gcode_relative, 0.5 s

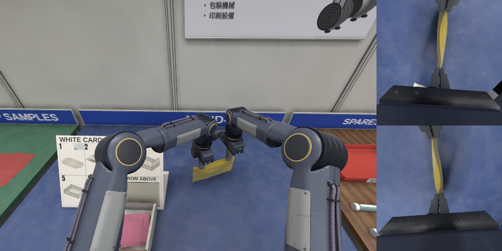R 606 -183 914, -1 0 -100, 94 35 -1, 2. L 559 -57 913, 0 0 -100, -94 -34 0, 2. Base. Camera 61 -1 1511, 79 0 -61, 0 -100 0

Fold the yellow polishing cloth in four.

T1 G91 G1 X8.7 Y2.9 Z0.7 A0.1 B0.1 C14.0 S2.4
T2 G91 G1 X-20.2 Y-12.4 Z0.4 A0.1 B-0.1 C13.8 S0.0
